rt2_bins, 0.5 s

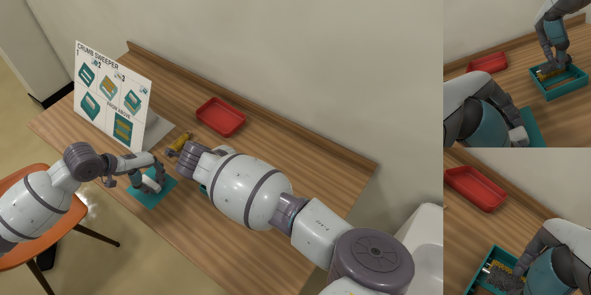R 733 5 85, -5 1 -100, 95 -31 -5, 9, tips 21 36 153, 24 77 155, 9 54 82. L 638 198 85, -7 -25 -97, -95 31 -1, 19, tips 21 -37 153, 30 -76 154, 6 -77 155. Camera 238 -253 972, 54 27 -80, 34 -94 -8

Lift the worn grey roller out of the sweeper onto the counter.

0 207 112 131 112 78 128 255 128 128 128 128 128 128 128 129 126 128 128 128 128 128 128 248 128 128 128 128 128 128 128 128 128
